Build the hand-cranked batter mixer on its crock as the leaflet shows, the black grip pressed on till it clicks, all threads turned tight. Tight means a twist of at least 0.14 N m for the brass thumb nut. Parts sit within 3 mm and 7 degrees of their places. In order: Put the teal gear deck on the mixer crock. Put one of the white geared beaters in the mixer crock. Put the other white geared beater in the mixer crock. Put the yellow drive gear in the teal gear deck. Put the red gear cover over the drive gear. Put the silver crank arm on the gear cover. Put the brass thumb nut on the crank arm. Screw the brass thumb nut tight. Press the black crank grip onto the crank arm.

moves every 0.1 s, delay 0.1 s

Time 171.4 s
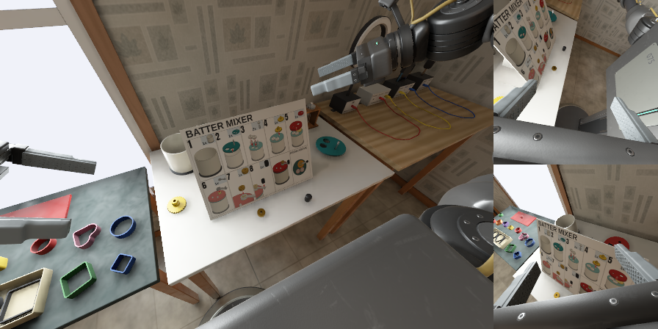C548 R541542354420552530538504593110e638547312 L448548279579556524542479412110e351551237

hold
R500498500 L500498500
R500494500e500494500 L500494500e500494500
R500488500e501487499 L500488500e500488500
R500482499e501481498 L500482500e500482500
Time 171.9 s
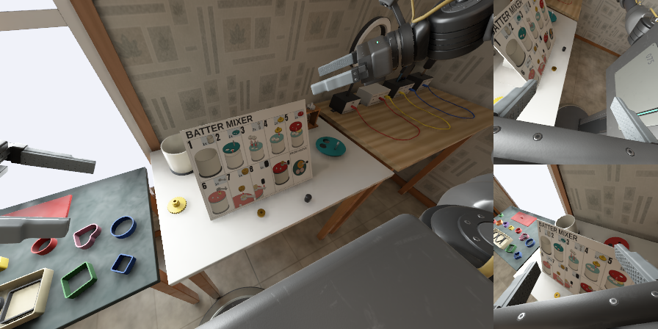C548 R541542354420552530538504593110e637548312 L448548279579556524542479412110e351551237

R500477499e499479502 L500477499e500478500
R500473500e496478506 L500473499e501475501
R500473500e497477504 L500473500e500474501
R500475500e499476501 L500475500e500475500
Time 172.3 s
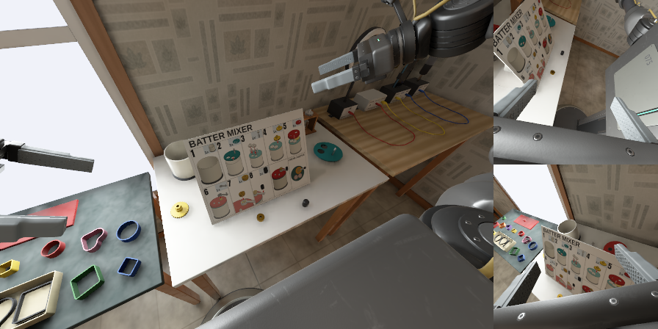C548 R541541354420552530538504593110e637549313 L448547279579556525542479412110e351551237

R500477500e500477500 L500477500e500477500
R500477500e500478500 L500478500e500478500
R500480500e500479500 L500480500e500480500
R500479500e500479500 L500479500e500479500
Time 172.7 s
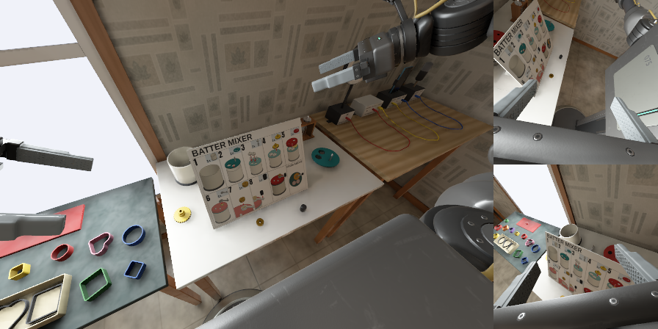C548 R541540354420552530538504593110e636548313 L448546279579556524542479412110e351550237

R499478500e500478500 L500478500e500478500
R500479499e501479499 L500480499e500480500
R500479499e500479500 L500479499e500479500
R500477500e500477500 L500477500e500477500
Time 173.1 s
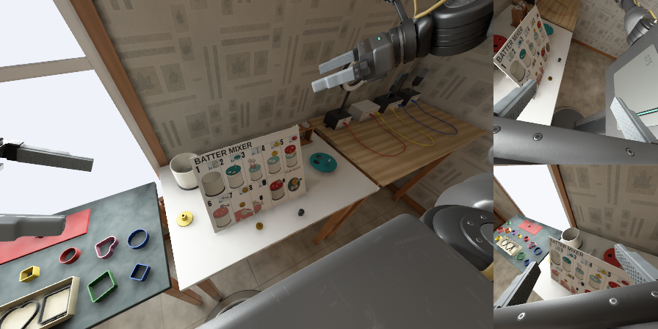C548 R541541354420552530538504593110e636549313 L448547279579556524542479412110e351551237

R500477500e501476499 L500477500e500477500
R500477500e501476499 L500477500e500477500
R500476500e500476499 L500476500e500476500
R500478500e500478499 L500478500e499478500
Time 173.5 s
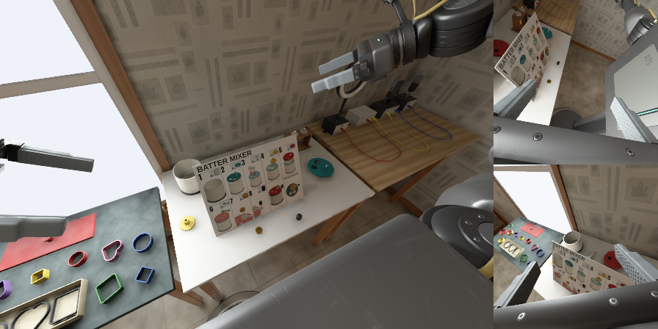C548 R541541354420552530538504593110e637549313 L448547279579556524542479412110e351551237

R500484500e502481497 L500484500e499483499
R500490500e504484494 L500490500e499488498
R500496500
hold
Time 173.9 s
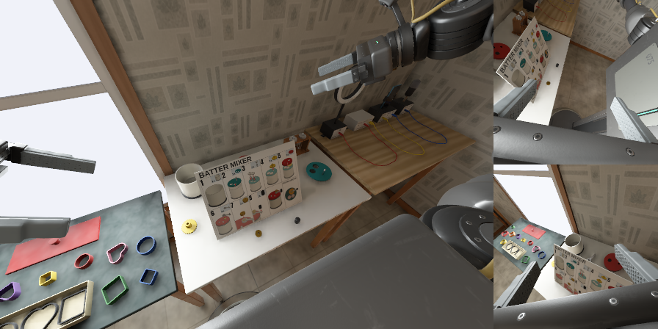C548 R541542354420552530538504593110e637548312 L448548279579556524542479412110e351551237

hold
hold
hold
R501501500500500500460
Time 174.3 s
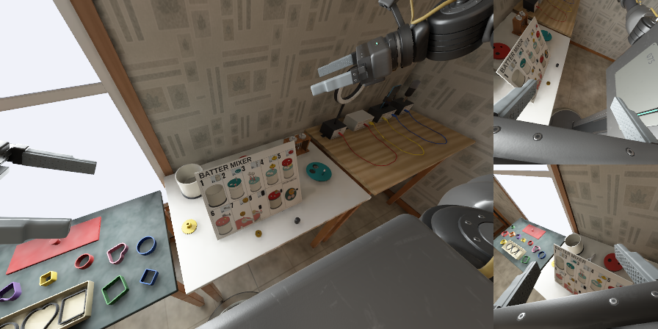C548 R541542354420552530538504593110e638547311 L448548279579556524542479412110e351550237

R506511503500501500460
R513524507500501500460
R520536510500502500460
R524541512501502500460
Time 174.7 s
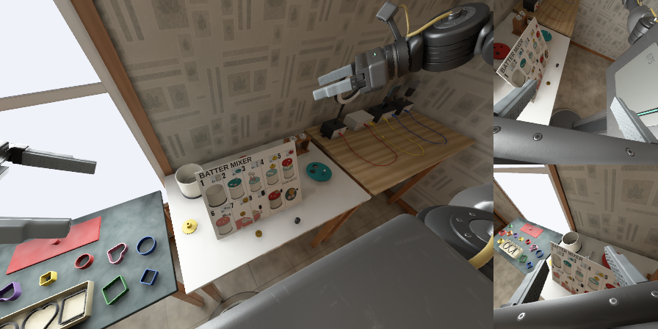C548 R544549356420552531538504592076e642547305 L448548279579556524542479412110e351550237

R526545513501503499466
R525547514500503499500
R525548515500503500500
R526549515500503500500
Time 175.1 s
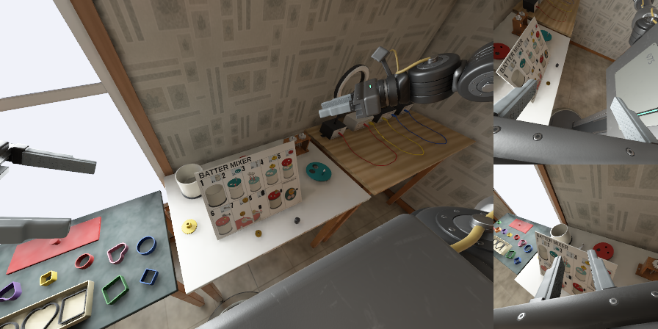C548 R554568362422553534542503591036e648540290 L448548279579556525542479412110e351550237

R526548515500503499500
R526548514500503499500
R526548514
R525548514501503499500
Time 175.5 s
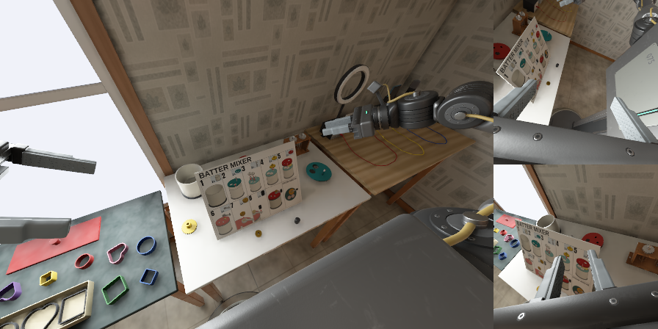C548 R565589368424553537545503589036e649539286 L448548279579556525542479412110e351550237

R525548514501503499500
R525548514500503499500
R526548514500503500500
R525548514500503500500
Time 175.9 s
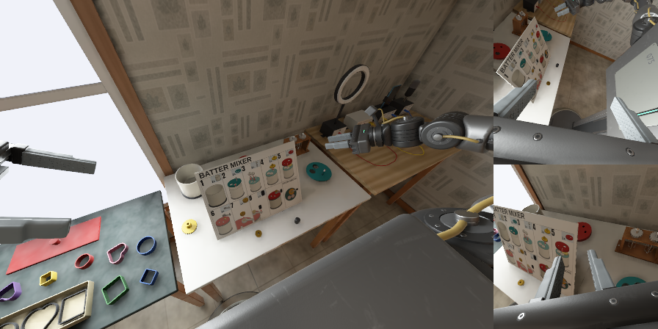C548 R576609374426553540549502587036e648542290 L448548279579556525542479412110e351550237

R526548514500503499500
R525547514500503499500
R526548515500503499500
R525548515501503499500
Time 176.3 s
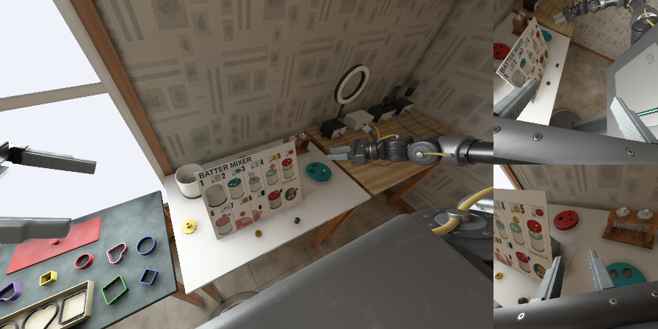C548 R586629380427554543552502585036e645549298 L448548279579556525542479412110e351550237

R526548514501503499500
R525548514500503499500
R525547514500503499500
R523544514500503500500
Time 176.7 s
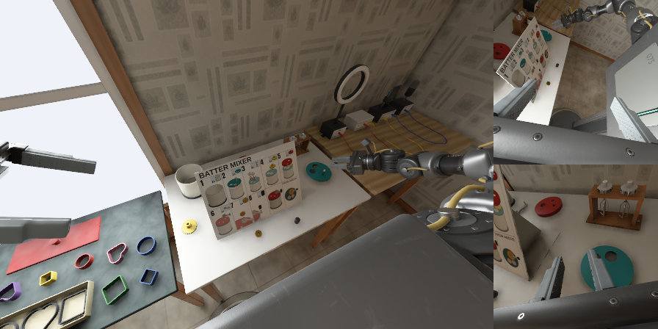C548 R597649386429554546555501584036e640562306 L448548279579556525542479412110e351550237

R521539512500503500500
R517532510
R510518505501502499500
hold
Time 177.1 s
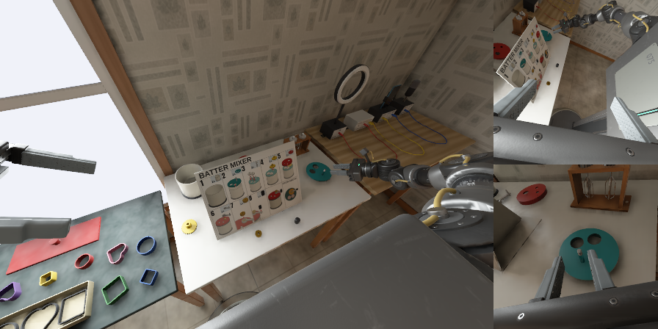C548 R605664391431554548557501582036e633579311 L448548279579556525542479412110e351550237

hold
R499499500
hold
hold
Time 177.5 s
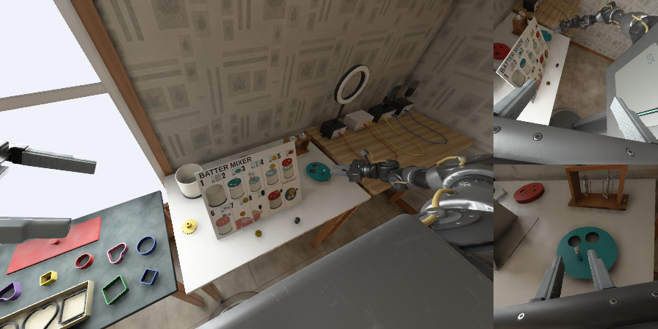C548 R605664391432554549558500582036e632580312 L448548279579556525542479412110e351550237

R493511507
R485522512
R481525514
R485521512e476525511
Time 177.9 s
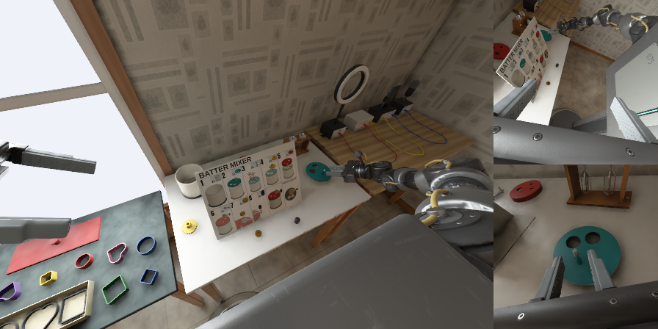C548 R601670394431554549558500582036e628585314 L448548279579556525542479412110e351550237

R488516510e480520509
R490511507e485514506
hold
R498501501 L500499499
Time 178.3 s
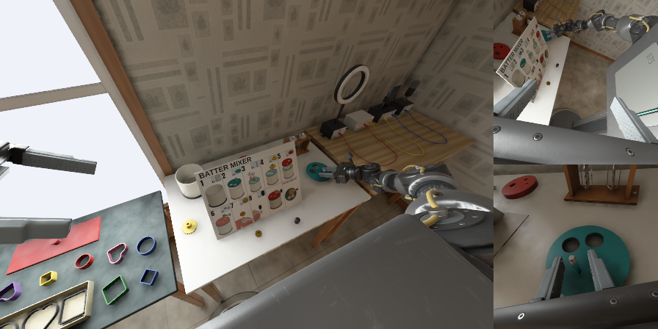C548 R596677398432554549558500582036e620594317 L448548279579556524542479412110e351551237

hold
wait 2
R500500500500500500465
hold
R500500499
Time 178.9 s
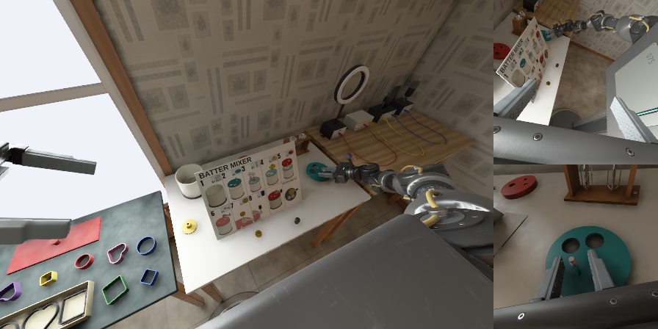C548 R596677398432554549558500582029e620595317 L448548279579556524542479412110e351550237

hold
hold
hold
R500493501
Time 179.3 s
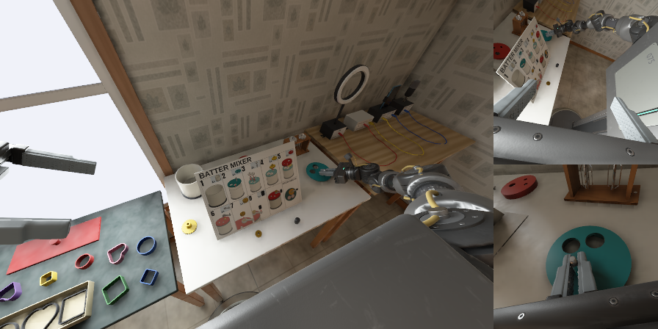C548 R596677398432554549558500581008e620595317 L448548279579556525542479412110e351550237

R499480501
R496466505501500500500
R489458509502501501500
R482454513504502501500
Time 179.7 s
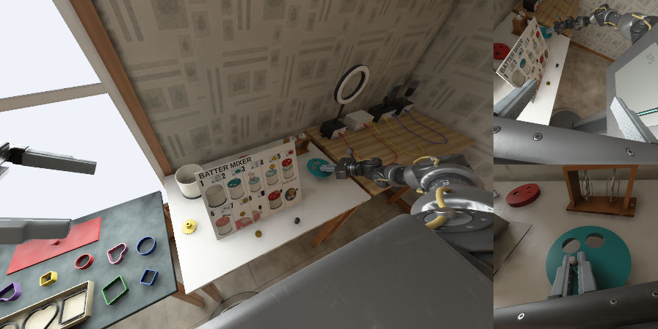C548 R595668399432554549558499581008e624586318 L448548279579556524542479412110e351550236

R477452516505502501500
R474453515504502501500
R472454514504502501500
R470455511504502501500
